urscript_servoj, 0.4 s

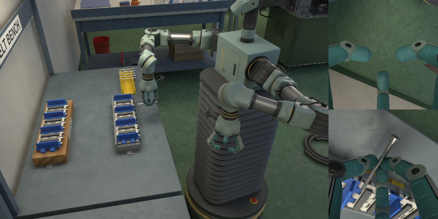R joints 93 28 -93 101 -122 106 139, 492 -104 95, 0 0 -100, 17 99 0, 4, tips 0 -18 146, 5 1 147, -7 1 147. L joints 123 79 -108 119 -121 124 -129, 361 419 192, 0 0 -100, -58 -81 -1, 36, tips 0 26 132, 23 -13 132, -22 -13 132. Torso joints 364. Base. Camera 847 1095 942, -28 -77 -58, -94 35 -1
servoj([1.6182, 0.4887, -1.6238, 1.7595, -2.1251, 1.8537, 2.4239]) # right
rq_move(248) # right
set_thumb([0.000, -0.018, 0.146]) # right
set_index([0.005, 0.001, 0.147]) # right
set_middle([-0.007, 0.001, 0.147]) # right
servoj([2.1540, 1.3768, -1.8824, 2.0735, -2.1167, 2.1716, -2.2543]) # left
rq_move(191) # left
set_thumb([0.000, 0.026, 0.132]) # left
set_index([0.023, -0.013, 0.132]) # left
set_middle([-0.022, -0.013, 0.132]) # left
set_torso([0.364])
set_base([0.000, 0.000, 0.0000])

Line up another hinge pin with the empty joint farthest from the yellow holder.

servoj([1.5528, 0.2707, -1.6273, 1.5540, -2.1600, 1.8118, 2.4585]) # right
rq_move(255) # right
set_thumb([0.000, -0.015, 0.145]) # right
set_index([-0.002, -0.001, 0.143]) # right
set_middle([0.002, -0.002, 0.143]) # right
servoj([2.1546, 1.3755, -1.8811, 2.0766, -2.1154, 2.1722, -2.2502]) # left
set_thumb([0.000, 0.027, 0.132]) # left
set_middle([-0.022, -0.013, 0.133]) # left
